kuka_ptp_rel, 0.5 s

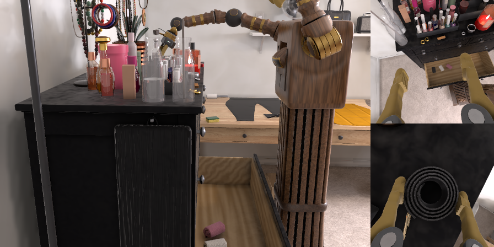R joints 112 21 34 40 -29 -49 -19, 743 -302 722, 50 17 -85, 31 -95 -1, 95. L joints 154 -11 -99 111 65 -100 83, 278 479 982, 68 -10 -73, -1 -99 13, 100. Torso joints 688. Camera 485 1637 926, 5 -96 -28, -100 -6 0

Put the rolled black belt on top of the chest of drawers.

R: PTP_REL {A1 -0.77, A2 -0.32, A3 0.12, A4 -0.88, A5 0.24, A6 -0.06, A7 -0.33}
R: GRIP(62.6)
L: PTP_REL {A1 -0.08, A2 -0.04, A3 0.06, A4 -0.03, A5 0.08, A6 0.02, A7 0.09}
